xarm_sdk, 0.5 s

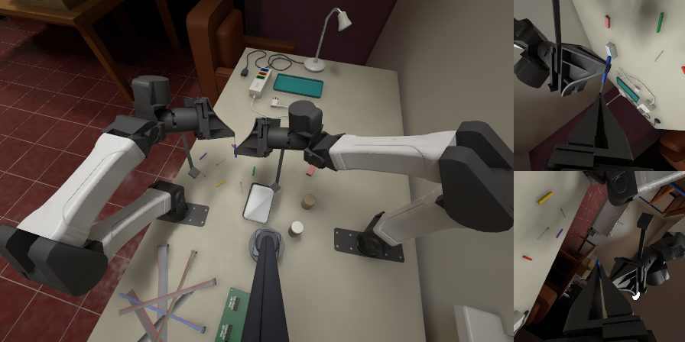R 212 117 927, 6 98 -20, -68 19 71, 5. L 243 143 961, 52 -80 -32, 46 57 -68, 2. Camera -95 11 1388, 48 8 -87, 17 -99 0
right.set_servo_cartesian([212.3, 116.7, 927.3, 105.8, 42.3, -172.5])
right.set_gripper_position(57)
left.set_servo_cartesian([242.9, 143.1, 961.3, -115.3, 41.7, -164.5])
left.set_gripper_position(20)

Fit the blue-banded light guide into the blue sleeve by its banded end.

right.set_servo_cartesian([212.2, 116.7, 927.5, 105.7, 42.4, -172.6])
right.set_gripper_position(0)
left.set_servo_cartesian([232.4, 140.0, 951.7, -115.6, 41.5, -165.4])
left.set_gripper_position(0)
